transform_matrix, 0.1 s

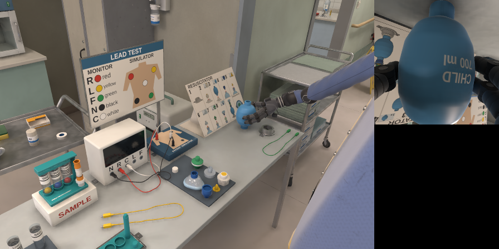R 834 -676 91, 68 58 -46, -67 74 -5, 89, tips 0 -57 177, 15 56 179, -15 53 178. Base. Camera 31 584 862, 61 -61 -50, -69 -72 2
matrix: -0.307 -0.668 0.678 0.834 -0.341 0.742 0.577 -0.676 -0.889 -0.054 -0.455 0.091; gripper: 0.089; thumb: 0.000 -0.057 0.177; index: 0.015 0.056 0.179; middle: -0.015 0.053 0.178
base: 0.000 0.000 0.000

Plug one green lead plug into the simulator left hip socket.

matrix: -0.307 -0.667 0.679 0.835 -0.341 0.743 0.576 -0.677 -0.888 -0.054 -0.456 0.090; gripper: 0.096; thumb: 0.000 -0.061 0.177; index: 0.015 0.060 0.179; middle: -0.015 0.057 0.178
